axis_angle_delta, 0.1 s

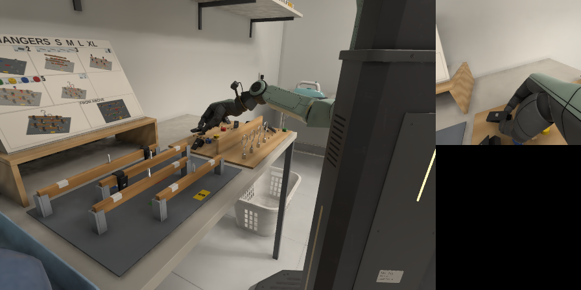R 369 420 71, -35 62 -70, 87 49 1, 4, tips 19 39 148, 21 73 150, 8 52 81, -13 49 73. Base. Camera -544 335 346, 93 3 -36, 3 -100 2

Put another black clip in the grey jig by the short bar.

position: 0.0 0.0 0.9; rotation: 0.05 0.40 0.92 0.2; gripper: 0.0; thumb: 0.2 1.3 -0.3; index: 0.2 -1.1 -0.4; middle: 0.0 0.0 -0.4; ring: 0.0 0.1 -0.3
base: 0.0 0.0 0.0
